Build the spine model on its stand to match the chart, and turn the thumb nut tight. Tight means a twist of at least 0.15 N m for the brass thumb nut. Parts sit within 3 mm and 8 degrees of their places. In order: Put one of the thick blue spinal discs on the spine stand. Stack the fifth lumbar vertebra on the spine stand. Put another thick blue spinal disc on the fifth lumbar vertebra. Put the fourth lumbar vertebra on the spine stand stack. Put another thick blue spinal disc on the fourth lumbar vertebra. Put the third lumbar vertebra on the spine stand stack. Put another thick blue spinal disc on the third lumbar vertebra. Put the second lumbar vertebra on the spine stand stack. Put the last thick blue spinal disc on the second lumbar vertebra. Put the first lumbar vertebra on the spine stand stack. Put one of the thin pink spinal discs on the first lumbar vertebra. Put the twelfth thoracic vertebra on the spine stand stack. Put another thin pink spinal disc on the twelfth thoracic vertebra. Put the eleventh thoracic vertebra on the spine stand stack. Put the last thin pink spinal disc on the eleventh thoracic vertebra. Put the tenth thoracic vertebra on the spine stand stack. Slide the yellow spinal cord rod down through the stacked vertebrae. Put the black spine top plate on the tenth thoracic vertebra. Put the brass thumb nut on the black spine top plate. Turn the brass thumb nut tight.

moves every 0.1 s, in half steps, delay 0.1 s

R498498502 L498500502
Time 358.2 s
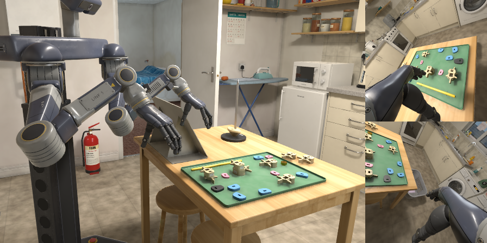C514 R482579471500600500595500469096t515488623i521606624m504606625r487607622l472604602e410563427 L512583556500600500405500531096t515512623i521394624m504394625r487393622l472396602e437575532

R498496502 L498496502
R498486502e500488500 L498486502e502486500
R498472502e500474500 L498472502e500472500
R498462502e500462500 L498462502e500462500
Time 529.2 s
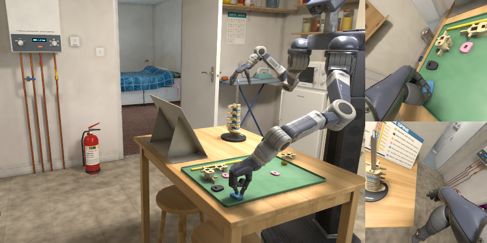C514 R591561732500600500400500494096t515488623i521606624m504606625r487607622l472604602e675560746 L551628495500600499599500483000t514462624i516444626m506457575r490460566l479461560e644563522

L498494511
L501484504
L502464500
L502452502
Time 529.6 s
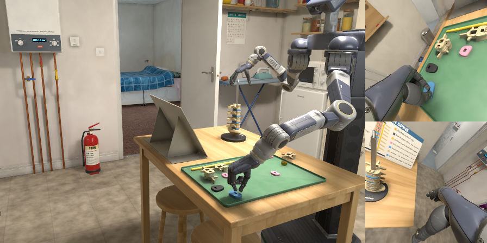C514 R591561732500600500400500494096t515488623i521606624m504606625r487607622l472604602e675560746 L550626497500600500599500483000t515462624i516444626m506457575r490460566l479461560e645563522

L502454502
L502466500
L502482500
hold
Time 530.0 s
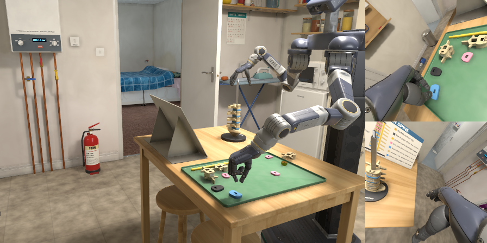C514 R591561732500600500400500494096t515488623i521606624m504606625r487607622l472604602e675560746 L551617497500600500599500483000t515462624i516444626m506457575r490460566l479461560e647561519

hold
L500498500502490500500t499504500i499496500e503496495
L500500500504478499500t500513500i499488500
L500500500508466501500t500521500i499480500
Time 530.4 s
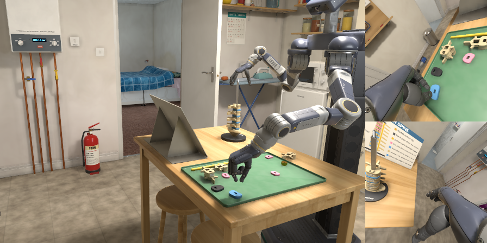C514 R591561732500600500400500494096t515488623i521606624m504606625r487607622l472604602e675560746 L550617497500600501599500489000t515464624i516442625m506457575r490460566l479461560e647561519

L500500498510456500500t500525500i499475500
L502502498511448502500
L502502500511446502500
L502500500511444504500e515512505
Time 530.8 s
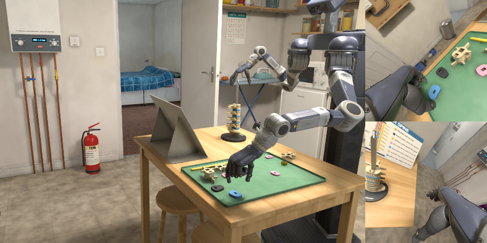C514 R591561732500600500400500494096t515488623i521606624m504606625r487607622l472604602e675560746 L550618497498600508597500523038t515489625i515417626m506456575r490460566l479461560e651563519

L502500500511444506500
L502500500512444508500
L502502500512444508500
L502500500510444508500
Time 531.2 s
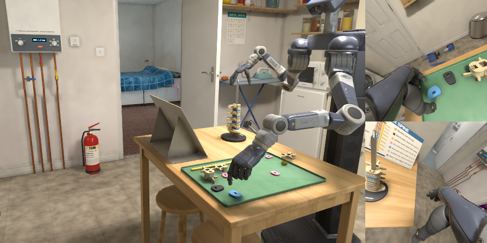C514 R591561732500600500400500494096t515488623i521606624m504606625r487607622l472604602e675560746 L550618497488598514579501562040t515491624i515415625m506457575r490460566l479461560e654567522

L502500500508444509500e495520519
L502502500506444509500
L502502502506444511500
L502500502506444511500
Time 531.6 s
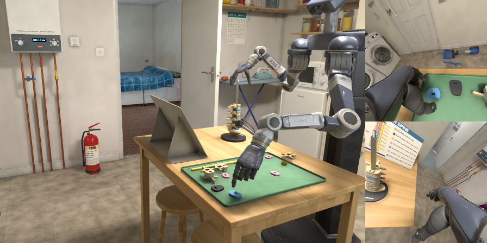C514 R591561732500600500400500494096t515488623i521606624m504606625r487607622l472604602e675560746 L550619497476596512546501589040t515491624i515415625m506457575r490460566l479461560e653572526

L503502504504444511500
L503502504502444512500e475510521
L502502502500444512500
L502502502498444513500
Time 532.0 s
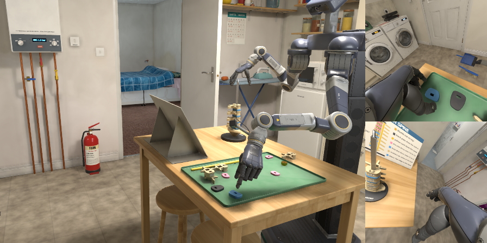C514 R591561732500600500400500494096t515488623i521606624m504606625r487607622l472604602e675560746 L549619497464593501505501600040t515491624i515415625m506457575r490460566l479461560e649576532

L501502504498446513500
L501502504498450513500
L501502504498454511500e457486512
L500502502497466507500
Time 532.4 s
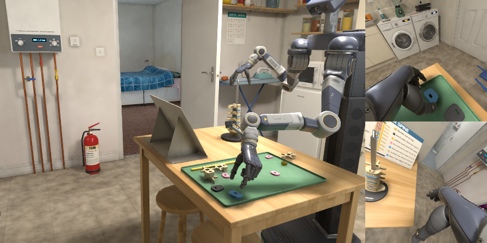C514 R591561732500600500400500494096t515488623i521606624m504606625r487607622l472604602e675560746 L549620497458590484465501594040t515491624i515415625m506457575r490460566l479461560e641577537

L500500500499478504500
L500500500498488502500
L502498500
hold
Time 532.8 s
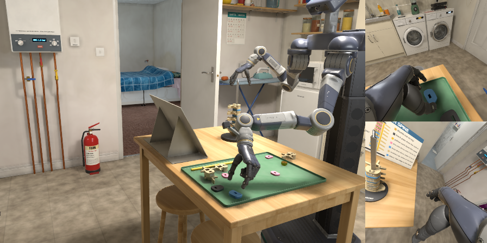C514 R591561732500600500400500494096t515488623i521606624m504606625r487607622l472604602e675560746 L549620497459588476452501588040t515491624i515415625m506457575r490460566l479461560e635574538

hold
L500518500502502502500
L500536500
L502542500502502500500
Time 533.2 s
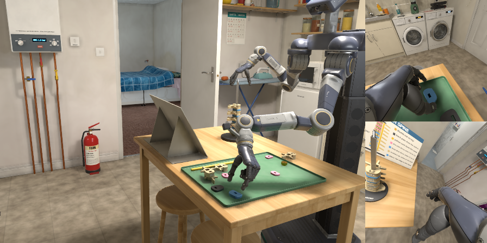C514 R591561732500600500400500494096t515488623i521606624m504606625r487607622l472604602e675560746 L549623497458588477452500588040t515491624i515415625m506457575r490460566l479461560e635575539

L502536500
L500526502500502500500
L500516502
L502508500
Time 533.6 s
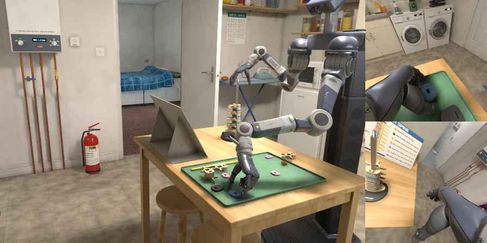C514 R591561732500600500400500494096t515488623i521606624m504606625r487607622l472604602e675560746 L549630497458588478453500588040t515491624i515415625m506457575r490460566l479461560e635576540

hold
hold
L502500500
L502502500
L502502500
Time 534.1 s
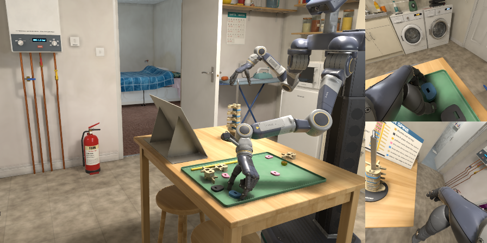C514 R591561732500600500400500494096t515488623i521606624m504606625r487607622l472604602e675560746 L549631497458588478453500588040t515491624i515415625m506457575r490460566l479461560e634576541

L502502500
hold
hold
L502500500t500496500i501503500
L502498500t500494500i501505500
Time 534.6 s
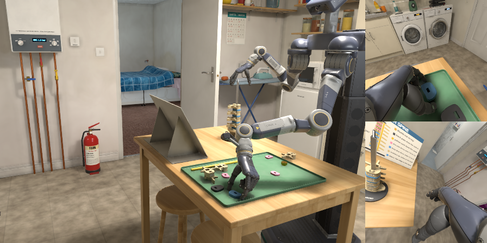C514 R591561732500600500400500494096t515488623i521606624m504606625r487607622l472604602e675560746 L549631497458588478453500589040t515491624i515415625m506457575r490460566l479461560e634576541

Li500505500
Li500505500
Lt500497500i500505500
Lt500497500i500505500
